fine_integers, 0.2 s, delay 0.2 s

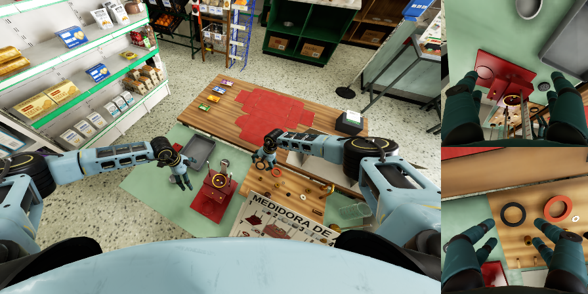R 491 -239 75, -2 1 -100, -61 -79 0, 61, tips 18 -39 131, 19 39 131, -19 39 131, -19 -39 131. L 397 138 160, -2 -25 -97, 100 -6 0, 112, tips 19 66 131, 19 -66 131, -19 -66 131, -19 66 131. Base. Camera 125 -2 800, 55 -1 -84, -2 -100 0
49071,-23938,7545,-29710,10171,267,6113,1842,-3863,13093,1857,3871,13089,-1857,3892,13090,-1857,-3862,13110,39724,13752,16024,21504,20247,-2804,11170,1859,6609,13105,1857,-6611,13103,-1857,-6611,13103,-1857,6612,13102,0,0,0

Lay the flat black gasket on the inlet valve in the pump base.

50182,-24588,4775,-30344,8077,45,6147,1842,-3871,13067,1857,3899,13091,-1857,3924,13080,-1857,-3922,13075,39716,13749,16020,21507,20248,-2807,11170,1860,6611,13104,1857,-6611,13102,-1857,-6610,13103,-1857,6615,13101,6,1,1
